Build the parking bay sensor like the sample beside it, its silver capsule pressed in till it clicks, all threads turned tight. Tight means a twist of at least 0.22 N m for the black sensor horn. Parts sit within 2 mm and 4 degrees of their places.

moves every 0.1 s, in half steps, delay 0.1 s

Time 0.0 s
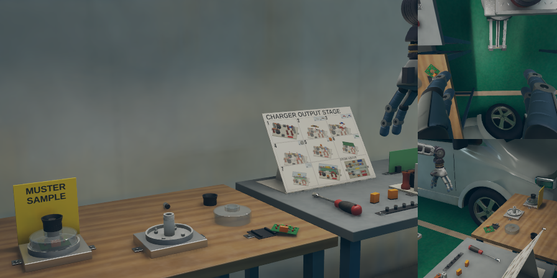C509 R609531485500600500546500411126t518426647i518574647m482574647r482426647e701447482

hold
B503500498
B510500492
B520500483
B530500473
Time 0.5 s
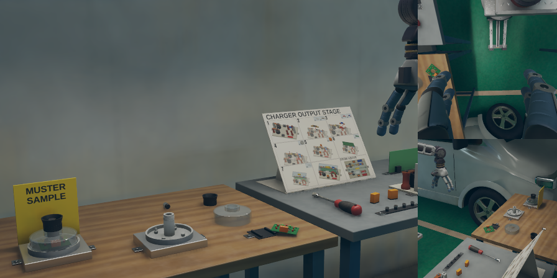C509 R607531486500600500545500410126t518426647i518574647m482574647r482426647e700447482

B540501465
B549502458
B556503453
B562506447
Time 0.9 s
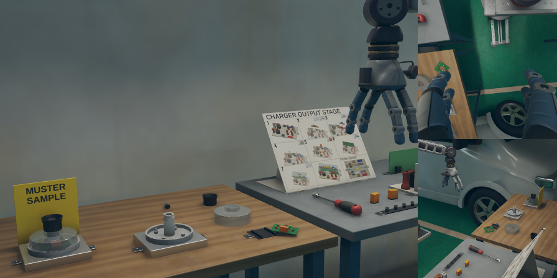C509 R589531494500600500535500406126t518426647i518574647m482574647r482426647e683447480

B566509444
B569512441
B569515440
B568518441
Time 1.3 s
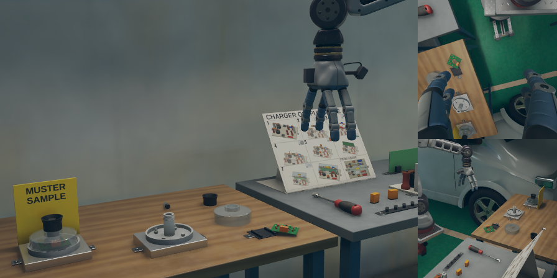C509 R564531507500600500519500402126t518426647i518574647m482574647r482426647e655447479

B565520443
B560521446
B554522450
B547521456
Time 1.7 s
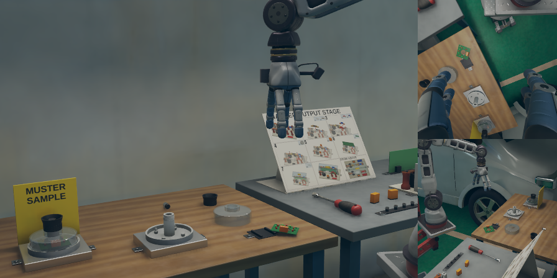C509 R545531518500600500505500400126t518426647i518574647m482574647r482426647e628447477

B539519462
B530516470
B521512479
B512507488
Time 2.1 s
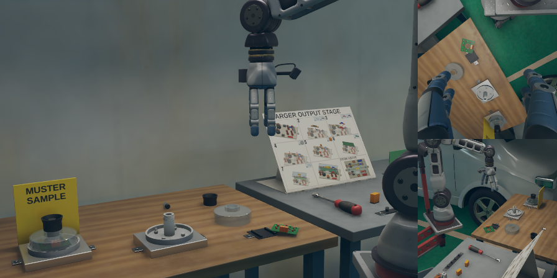C509 R533531527500600500493500400126t518426647i518574647m482574647r482426647e611447477

hold
hold
hold
hold
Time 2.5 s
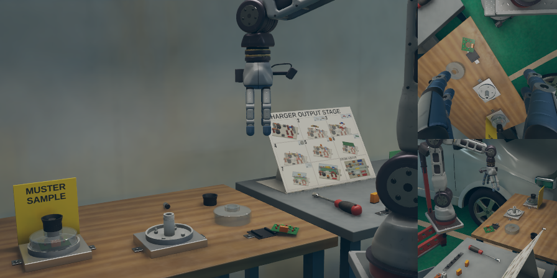C509 R532531528500600500491500400126t518426647i518574647m482574647r482426647e608447476

hold
R506516505498516501500t500503500i500498500m500498500r500502500
R513534511495536504500t500506500i500494500m500494500r500506500
R520558517491560504500t500509500i500491500m500491500r500509500
R527574523488578504500t500510500i500489500m500489500r500511500
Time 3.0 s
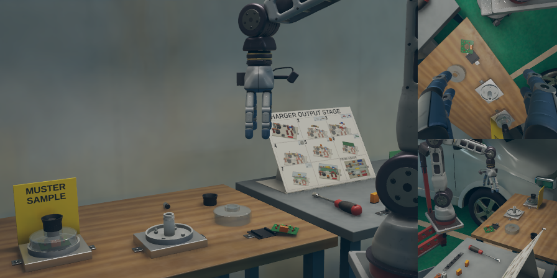C509 R533535529499600498479498402126t518429647i518571647m482571647r482429647e608447477

R532588526484588502500t500509500i500489500m500489500r500511500
R534592527483594500500t500507500i500489500m500489500r500511500
R534596527482596499500t500505500i500489500m500489500r500511500
R534598527479596495500t500505500i500489500m500489500r500511500
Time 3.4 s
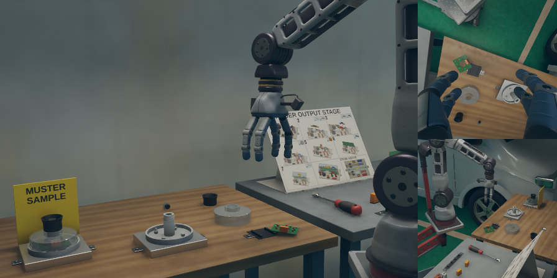C509 R539552534493599490427488432101t518441647i518558647m482558647r482442647e603447480

R533602528478594494500t500506500i500489500m500489500r500511500
R532600526479590491500t500508500i500489500m500489500r500511500
R529590523481578491500t500508500i500489500m500489500r500511500
R523576518484562492500t500509500i500489500m500489500r500511500
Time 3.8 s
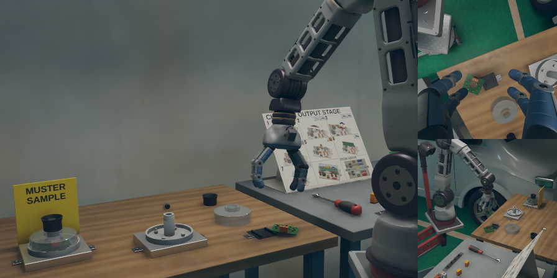C509 R546572539487597480401486496081t518448647i518545647m482545647r482455647e595448493

R515556511491542494500t500509500i500488500m500488500r500512500
R508540507495524496500t500509500i500488500m500488500r500512500
R504524502t500509500i500493500m500493500r500507500
R501516502499502498500t500509500i500495500m500495500r500505500
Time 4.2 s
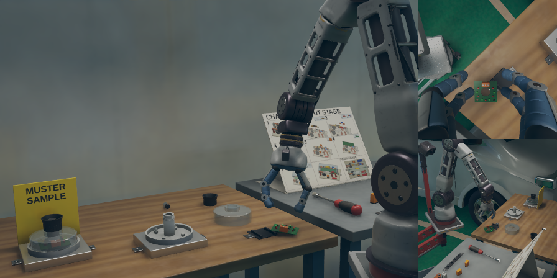C509 R549585542484596477405491530057t518459647i518532647m482532647r482468647e590451505

R500506500500500500500t500510500i500496500m500496500r500504500
Rt500511500
Rt500511497i500482495m500482495r500518495
Rt500501500i500499500m500499500r500501500
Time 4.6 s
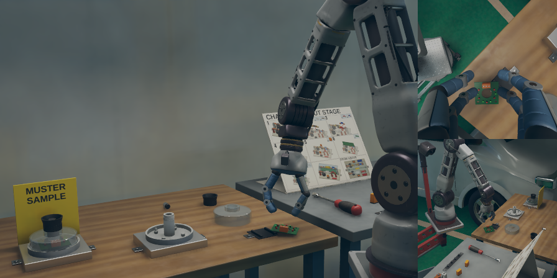C509 R550587542484596477405492531039t518471647i518526647m482526647r482474647e589452507

Rt500502500i500499500m500499500r500501500
Rt500499501i500508502m500508502r500492502
hold
Ri500503500m500503500r500497500
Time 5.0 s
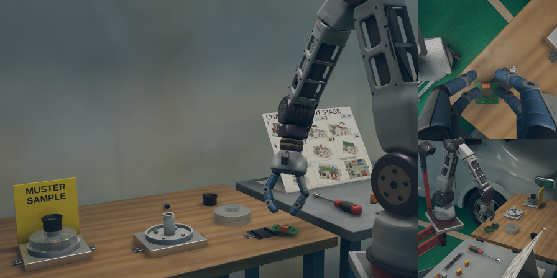C509 R550587542484596477405492531031t518475647i518522646m482522646r482478646e589452507

R501502502
R501516502
R500532503502502499500
R498542501
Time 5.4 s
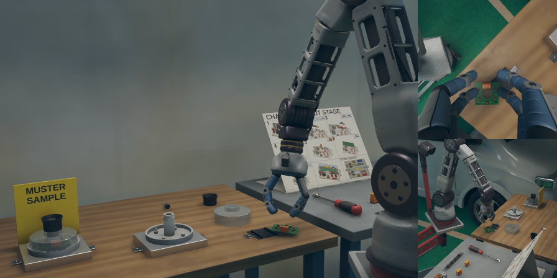C509 R550589542484596477405492531034t518475647i518525647m482525647r482475647e588452508

R500544500502500499500
R500536500
R500526500
R500516500
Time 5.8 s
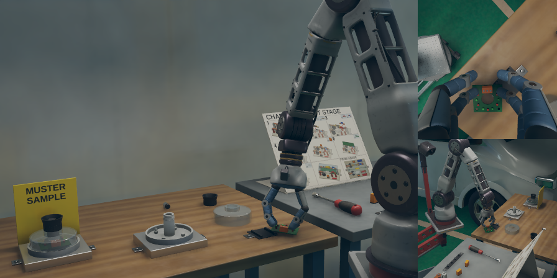C509 R550597542485596478405492531034t518475647i518525647m482525647r482475647e584455514

R500510500
hold
R500502500
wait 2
Rm500486500r500514500
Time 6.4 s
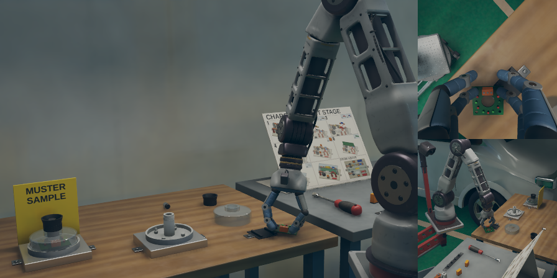C509 R550599542485596478405492531034t518475647i518525647m482525647r482475647e583456516

Rm500481496r500519496
Rm500481495r500519495
Rm500479492r500521492
Rm500478490r500522490
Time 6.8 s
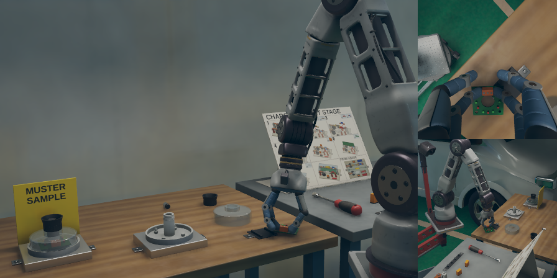C509 R550599542485596478405492531034t518475647i518525647m482517646r482483646e583456516

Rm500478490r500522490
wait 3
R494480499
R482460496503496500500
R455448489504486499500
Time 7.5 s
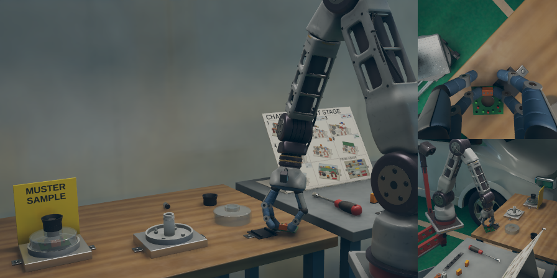C509 R549597542485596478405492531034t518475647i518525647m482516646r482484646e583456515

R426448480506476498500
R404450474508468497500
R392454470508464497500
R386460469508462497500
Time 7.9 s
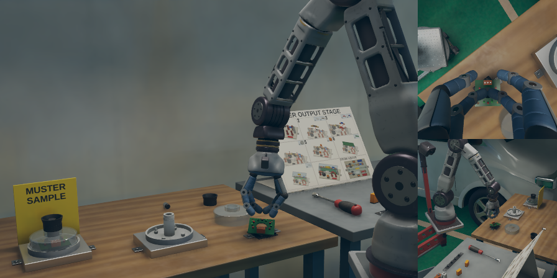C509 R533586538491598481401493512034t518475647i518525647m482506642r482494642e582453506

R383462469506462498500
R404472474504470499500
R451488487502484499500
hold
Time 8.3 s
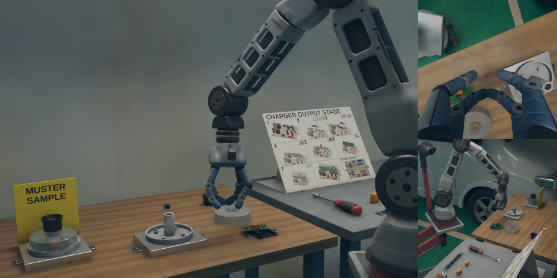C509 R512579533497599484401495488034t518475646i518525647m482506642r482494642e573455502

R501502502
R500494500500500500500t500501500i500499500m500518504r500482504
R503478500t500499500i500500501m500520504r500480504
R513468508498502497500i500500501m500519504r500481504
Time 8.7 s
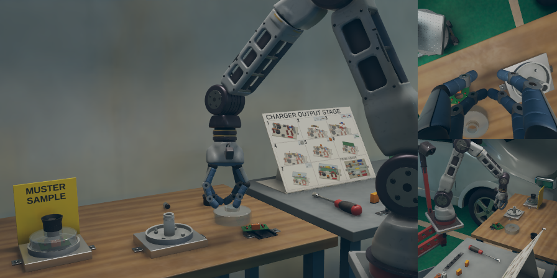C509 R511579533498599483401495488033t518476646i518525647m482510643r482490643e572455502

R539478523491506494500t500499500i500501500
R561498540485508489500i500500499m500503501r500497501
R573520546482510486500
R569536544483510487500
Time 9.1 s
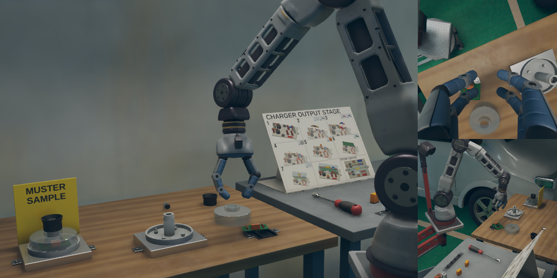C509 R521575538502597476400500492035t518475646i518525647m482525646r482475646e575454504

R556538533487508489500
R539534523491504491500
R521528512496502495500
R510522507499502498500
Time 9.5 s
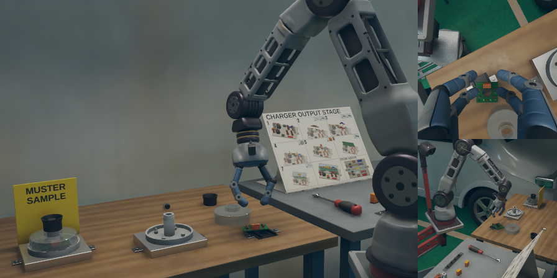C509 R531583544507594467400506497035t518475646i518525646m482525647r482475647e574457513

R504514502
R501510502
hold
hold
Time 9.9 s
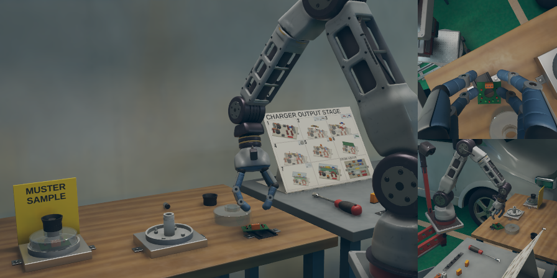C509 R532586544507594467400506498035t518475646i518525646m482525647r482475647e573459515

hold
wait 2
R497516500499500498500
R497534500498500497500
R497544500
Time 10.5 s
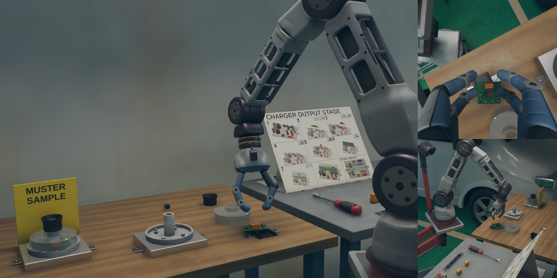C509 R532587544507594467400506497035t518475646i518525646m482525647r482475647e572459516

R499542498
R500536500
R500526500
R500516500502500499500
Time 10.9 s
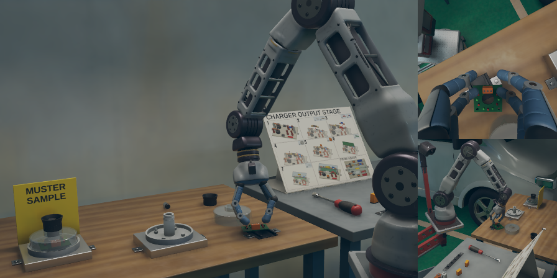C509 R532595544508594466400508497035t518475646i518525646m482525647r482475647e567463521

R500510500
hold
hold
R500500500
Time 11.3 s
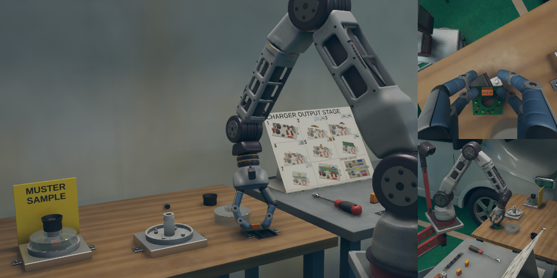C509 R532598544509594467400508497035t518475646i518525646m482525647r482475647e566464522

hold
Rm500491500r500509500
Rm500481496r500519496
Rm500481495r500519495
Rm500480493r500520493
Rm500478491r500521491
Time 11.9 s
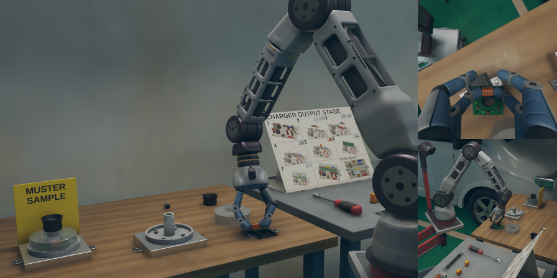C509 R532598544509594467400508497035t518475646i518525646m482516646r482484646e566464522

Rm500478490r500522490
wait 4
R496482498
R485462493501496502500
R461448484504490505500
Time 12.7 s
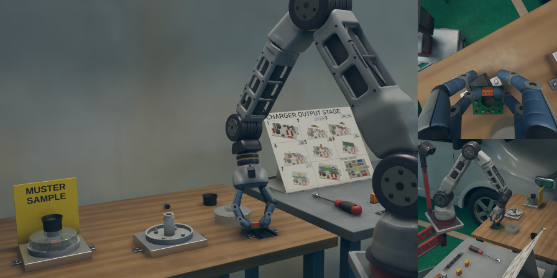C509 R531595544509594467400508497035t518475646i518525646m482516646r482484646e566464521

R437446474505484506500
R415446465509478509500
R402450460511474509500
R395456458511472509500
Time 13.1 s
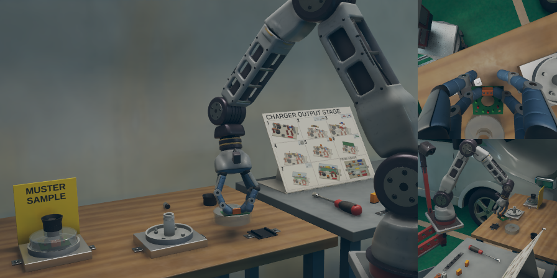C509 R517584539508596473401504484035t518475646i518525646m482516646r482484646e566460513

R394464456509472509500
R395472458509472509500
R400478459510474507500
R418486466509478506500
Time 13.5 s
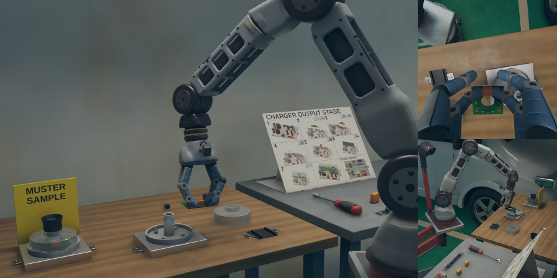C509 R495577530507598482406500465035t518475646i518525646m482516646r482484646e560461505

R437494474506484505500
R457504485502490503500
R473510490501494502500
R486512495501496502500
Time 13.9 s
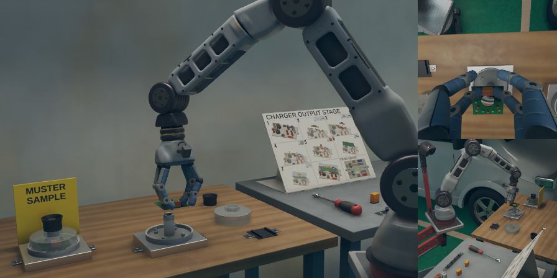C509 R483577526507599487411500455035t518475646i518525646m482516646r482484646e553464502

R496510498
hold
hold
R500500500
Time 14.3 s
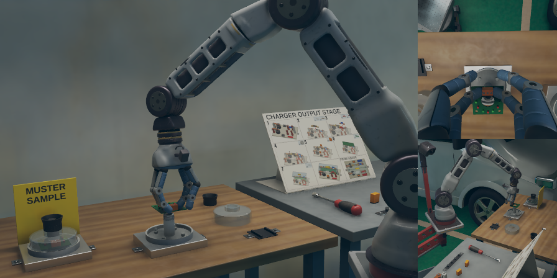C509 R482578525506599487411500454035t518475646i518525646m482516646r482484646e551465502

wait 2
R499502496502500499500
R500502493
R498502494502502499500
R499502498
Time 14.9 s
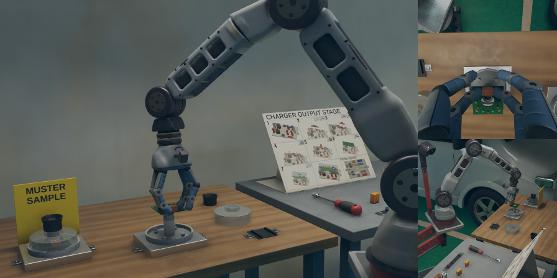C509 R482579525507599488411500454035t518475646i518525646m482516646r482484646e551465502

R500506500
R500510500
R500512500
R500514500
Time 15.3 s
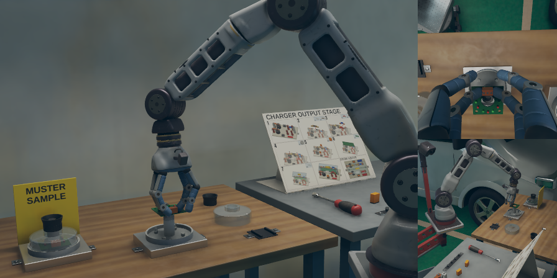C509 R481580524507599488411501455035t518475646i518525646m482516646r482484646e550465502

R500516500
R500520500
R500526500
R500534500
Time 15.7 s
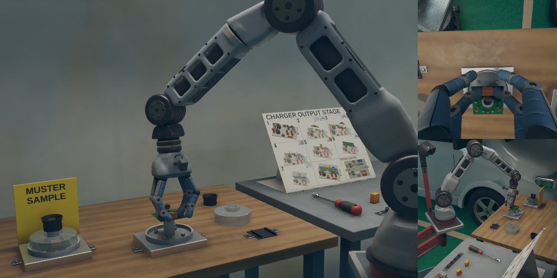C509 R482584524507599488411501455035t518475646i518525646m482516646r482484646e549466502

R500538500
R500536500
R498530501
R500522500
